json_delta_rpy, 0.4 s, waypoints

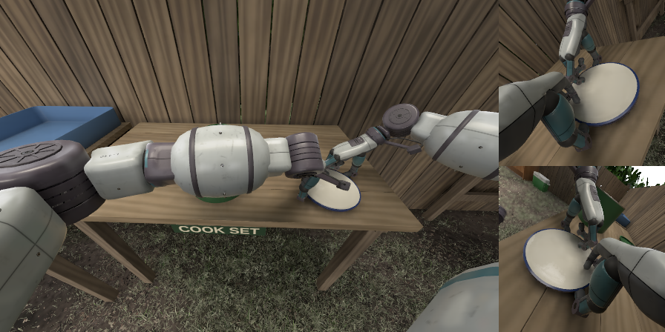R 511 -541 15, 5 8 -100, 50 86 10, 33, tips 22 21 137, 24 94 137, 9 54 93. L 509 -402 16, 6 -7 -100, -49 87 -9, 33, tips 22 -21 136, 24 -94 137, 9 -54 93. Base. Head -28 39. Camera 254 -41 438, 68 -36 -63, -47 -88 0

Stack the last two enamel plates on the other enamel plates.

{"right": {"position": {"x": 0.8, "y": 2.0, "z": 34.2}, "rotation": {"roll": -0.1, "pitch": -4.9, "yaw": 0.2}, "grip": 0.26, "thumb": {"thumb_x": 3.4, "thumb_y": 2.6, "thumb_z": -1.8}, "index": {"index_x": -0.1, "index_y": -0.4, "index_z": 0.4}, "middle": {"middle_x": 0.0, "middle_y": 0.0, "middle_z": 0.1}}, "left": {"position": {"x": -0.4, "y": -0.6, "z": 34.5}, "rotation": {"roll": 0.3, "pitch": -4.7, "yaw": 0.3}, "grip": 0.25, "thumb": {"thumb_x": 2.1, "thumb_y": -2.5, "thumb_z": -1.0}, "index": {"index_x": 0.0, "index_y": -0.1, "index_z": 0.1}, "middle": {"middle_x": 0.0, "middle_y": 0.0, "middle_z": 0.1}}, "base": {"forward": 0.1, "left": 0.1, "turn_left": 0.0}, "head": {"pan": 0.1, "tilt": 0.0}}
